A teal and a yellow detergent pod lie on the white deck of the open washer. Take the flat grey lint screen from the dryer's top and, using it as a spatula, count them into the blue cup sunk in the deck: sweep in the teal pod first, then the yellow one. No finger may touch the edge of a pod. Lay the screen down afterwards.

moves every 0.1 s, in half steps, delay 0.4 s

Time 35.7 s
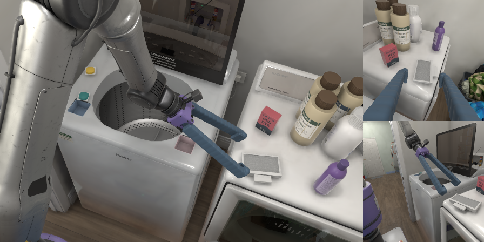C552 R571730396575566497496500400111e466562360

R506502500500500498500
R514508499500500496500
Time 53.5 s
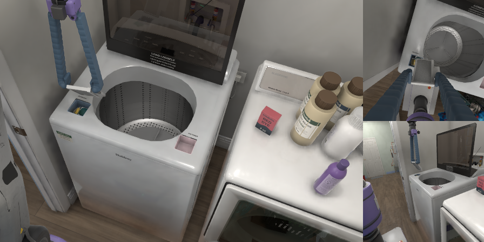C552 R436709442506600493598493482081e428553353

R564502469508528473500
R564502471508528473500
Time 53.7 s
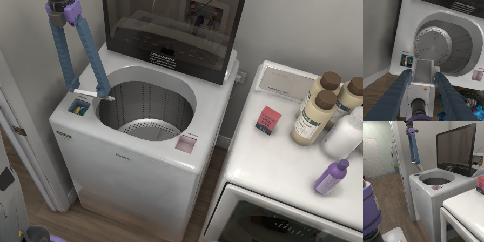C552 R444709437514599497595485471081e427550346

R568504476506530473500
R570506476506530475500
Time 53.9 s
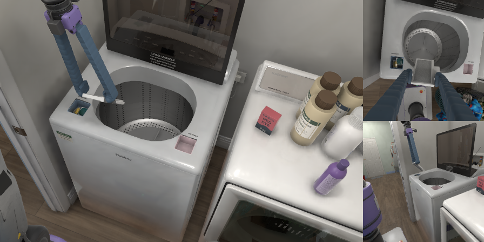C552 R451709433523597499590478461081e427549342

R576508478506530475500
R580508475506530475500
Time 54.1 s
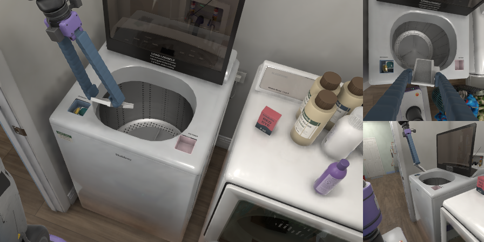C552 R458710430532595499583472451081e426548342

R588508477508532477500
R594508476510532479500
